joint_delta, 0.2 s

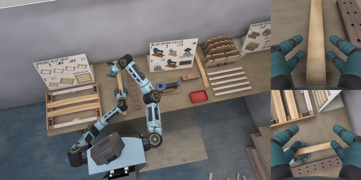R joints 85 15 -54 54 88 -86 49, 632 -34 302, 15 57 -81, 97 -24 1, 63, tips 19 -40 131, 19 40 131, -19 40 131, -19 -40 131. L joints 31 -4 -63 78 -25 -69 157, 559 -80 35, 83 -3 -56, -4 -100 0, 50, tips 19 33 131, 19 -33 131, -19 -33 131, -19 33 131. Torso joints 704. Base. Camera 82 -114 1400, 31 -7 -95, -20 -98 1

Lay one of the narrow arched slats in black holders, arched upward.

R500500500500500500500501t500500500i500500500m500501500r500500500 L499498501498499500503495t500495500i500505500m500505500r500495500 B500500500
